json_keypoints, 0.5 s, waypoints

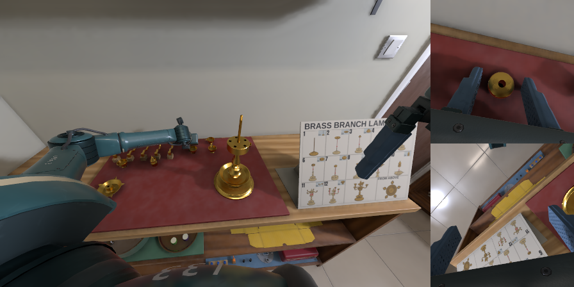R 320 -148 343, 0 0 -100, 0 100 0, 110. L 594 432 29, 60 36 -72, 51 -86 0, 50. Base. Head 26 37. Camera 107 38 488, 72 35 -60, 44 -90 0
{"right": {"points": [319.6, -148.5, 462.7, 319.6, -213.5, 342.7, 319.6, -83.5, 342.7]}, "left": {"points": [522.2, 389.2, 115.2, 611.8, 402.0, 29.1, 576.4, 461.9, 29.2]}, "base": [0.0, 0.0, 0.000], "head": [0.451, 0.649]}

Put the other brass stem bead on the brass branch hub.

{"right": {"points": [319.5, -148.4, 462.6, 319.5, -213.4, 342.6, 319.4, -83.4, 342.6]}, "left": {"points": [522.1, 389.4, 115.7, 601.8, 418.7, 29.5, 585.9, 445.5, 29.5]}, "base": [-0.3, 0.0, 0.001]}
